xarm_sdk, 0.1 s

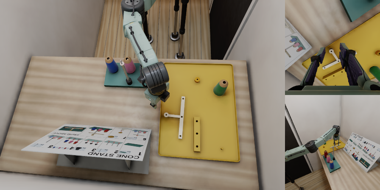R 875 -115 121, 0 0 -100, -72 70 0, 40. Base. Camera 1160 -118 938, -36 -7 -93, 8 99 -11
arm.set_servo_cartesian([875.4, -115.2, 121.2, 179.9, 0.0, -134.2])
arm.set_gripper_position(281)
base.move(0.0, 0.0, 0.0)

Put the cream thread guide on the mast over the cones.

arm.set_servo_cartesian([884.5, -106.7, 110.1, 179.9, 0.0, -117.2])
